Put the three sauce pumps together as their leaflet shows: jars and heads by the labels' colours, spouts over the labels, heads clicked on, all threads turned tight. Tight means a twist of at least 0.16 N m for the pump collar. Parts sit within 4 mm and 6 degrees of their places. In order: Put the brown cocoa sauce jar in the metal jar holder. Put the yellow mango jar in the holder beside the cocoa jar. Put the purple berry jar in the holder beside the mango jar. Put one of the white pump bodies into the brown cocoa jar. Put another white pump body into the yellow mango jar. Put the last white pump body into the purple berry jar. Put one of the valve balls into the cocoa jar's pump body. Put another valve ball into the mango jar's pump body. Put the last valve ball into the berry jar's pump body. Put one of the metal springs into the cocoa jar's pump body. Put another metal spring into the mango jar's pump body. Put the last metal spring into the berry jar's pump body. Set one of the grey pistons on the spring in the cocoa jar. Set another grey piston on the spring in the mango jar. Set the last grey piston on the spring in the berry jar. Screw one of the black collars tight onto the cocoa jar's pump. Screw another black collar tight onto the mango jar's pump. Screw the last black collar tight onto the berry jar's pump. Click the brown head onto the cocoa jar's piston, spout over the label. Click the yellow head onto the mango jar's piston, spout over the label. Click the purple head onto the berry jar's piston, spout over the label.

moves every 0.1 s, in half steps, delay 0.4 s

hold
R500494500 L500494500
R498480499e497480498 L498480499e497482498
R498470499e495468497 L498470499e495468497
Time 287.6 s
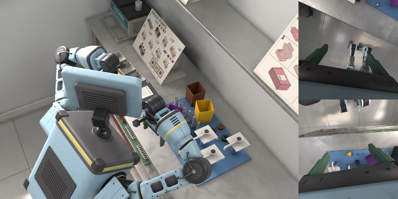C549 R508823476501600500440501580110e549791416 L457831548500600499561499421110e395803585

R500472500e495470497 L500472500e497468498
R502486501e498486499 L502486501e498482499
Le500496500
hold
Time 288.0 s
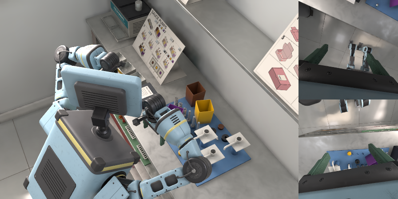C549 R508819476501600500440501580110e549790416 L456827548501600500561499421110e395802585

R500500500 L500500500
hold
hold
R503500499
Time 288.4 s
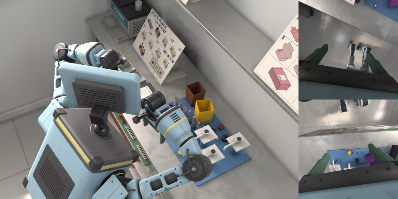C549 R508817476501600499440501580110e548786415 L457825548500600499561499421110e395797585

R514502497502502501500
R530506494503506502500
R550510490504508501500
R568516485504510501500
R580522477506514502500
R593528465506518502500
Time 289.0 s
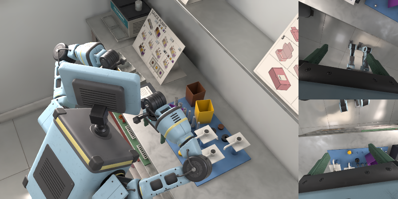C549 R510817476500600500440500580110e549786415 L457825548500600499561499421110e395797585

R600534454504520501500e512548424
R601542445503520499500e505548417
R599548434500520500500e499550418
R595552426498522499500
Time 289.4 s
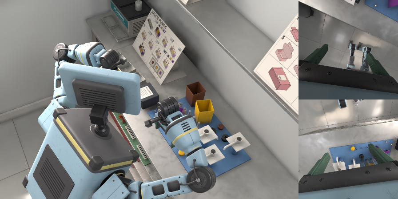C549 R523820472499600504447496585110e553794405 L457825548500600499561499421110e395797585

R585554419497522498500
R571554418496520499500
R557548421493516500500
R545542429493514500500
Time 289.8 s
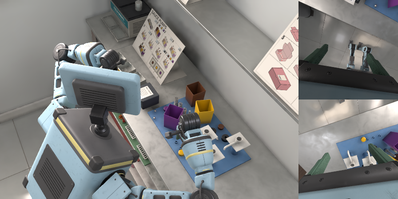C549 R546829461499600506460494592110e555805387 L457825548500600499561499421110e395797585

R532534444494512498500
R521522461496508499500
R510512478498504499500
R504504491
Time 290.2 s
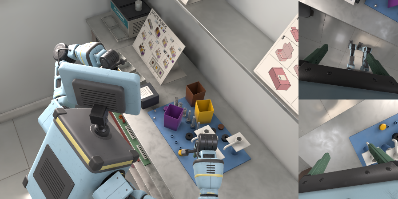C549 R562841443499600503475497597110e551815372 L457825548500600499561499421110e395797585

hold
hold
L500498500
R499490502e504500505 L500490500e509506504
